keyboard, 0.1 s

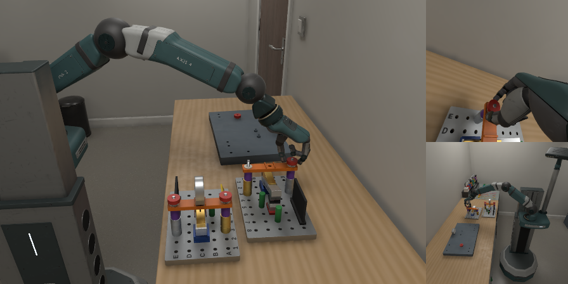R 209 469 788, 5 99 13, 93 0 -37, 15, tips 13 25 124, 16 66 125, 6 44 72. Base. Camera 596, -1 46 89, 100 2 0

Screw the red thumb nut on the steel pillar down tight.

> z6 thumb -3 0 0 index 4 0 0
